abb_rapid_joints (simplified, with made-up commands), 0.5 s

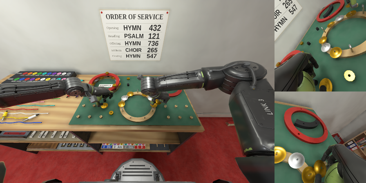R joints 97 23 -108 107 70 -103 144, 458 -128 55, 0 1 -100, 50 -87 -1, 22, tips 17 22 106, 17 73 107, 6 45 65, -10 42 58, -22 41 53. L joints 105 60 -119 117 74 -38 26, 460 197 53, -1 0 -100, -79 62 1, 31, tips 16 -15 107, 16 -78 108, 6 -43 74, -10 -41 66, -21 -39 60. Torso joints 345. Base. Head 0 46. Camera 103 2 515, 70 0 -72, 0 -100 0
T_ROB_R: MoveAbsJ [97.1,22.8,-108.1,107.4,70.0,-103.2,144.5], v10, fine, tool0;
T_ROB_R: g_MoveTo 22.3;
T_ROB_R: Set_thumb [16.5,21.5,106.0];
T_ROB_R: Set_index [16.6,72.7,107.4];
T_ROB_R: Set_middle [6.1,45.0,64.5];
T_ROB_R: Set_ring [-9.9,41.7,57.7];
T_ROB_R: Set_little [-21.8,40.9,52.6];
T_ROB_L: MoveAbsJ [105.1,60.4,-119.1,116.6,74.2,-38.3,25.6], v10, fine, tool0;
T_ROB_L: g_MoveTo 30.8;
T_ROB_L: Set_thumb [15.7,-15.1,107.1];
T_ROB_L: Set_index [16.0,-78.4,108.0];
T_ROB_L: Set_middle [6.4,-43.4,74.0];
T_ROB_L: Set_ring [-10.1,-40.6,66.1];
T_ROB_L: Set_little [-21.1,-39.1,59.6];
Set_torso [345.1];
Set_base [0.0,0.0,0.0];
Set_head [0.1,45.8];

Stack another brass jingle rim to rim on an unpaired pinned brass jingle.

T_ROB_R: MoveAbsJ [95.8,19.0,-107.2,104.6,70.4,-103.6,144.9], v50, fine, tool0;
T_ROB_R: g_MoveTo 7.3;
T_ROB_R: Set_thumb [16.6,24.1,105.3];
T_ROB_R: Set_index [16.5,69.3,106.3];
T_ROB_R: Set_middle [6.1,45.0,64.4];
T_ROB_R: Set_ring [-10.0,41.2,58.0];
T_ROB_R: Set_little [-21.4,40.9,52.5];
T_ROB_L: MoveAbsJ [104.5,64.1,-119.9,114.8,86.2,-35.6,4.5], v50, fine, tool0;
T_ROB_L: g_MoveTo 31.3;
T_ROB_L: Set_thumb [15.4,-14.7,107.7];
T_ROB_L: Set_index [15.9,-78.5,108.1];
T_ROB_L: Set_middle [6.5,-43.2,73.5];
T_ROB_L: Set_ring [-10.1,-40.6,65.5];
T_ROB_L: Set_little [-21.5,-39.2,59.6];
